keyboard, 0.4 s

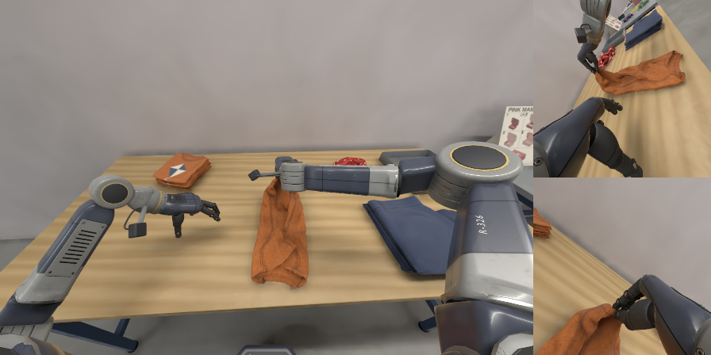R 50 434 511, 0 94 35, -2 -35 94, 0, tips 15 40 125, 24 50 126, 6 49 125, -10 43 56, -22 42 51. L -208 462 320, 6 100 4, -86 7 -50, 96, tips 15 12 123, 24 -106 124, 7 -107 125, -10 -40 66, -22 -39 60. Base. Head 0 40. Camera 1386, 0 65 76, 100 0 0

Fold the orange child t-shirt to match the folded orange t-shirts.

R> a1 r23 s33 i7 q1
